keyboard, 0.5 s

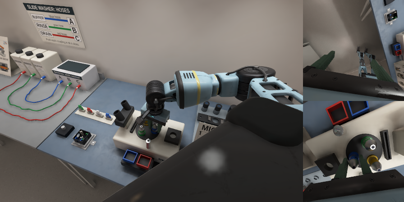R 16 531 374, 1 100 0, -88 1 47, 34. L -445 247 13, 0 100 0, 85 -1 53, 110. Base. Head -32 44. Camera 653, 0 69 72, 100 0 0

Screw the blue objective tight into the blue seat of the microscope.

R> q29 x17
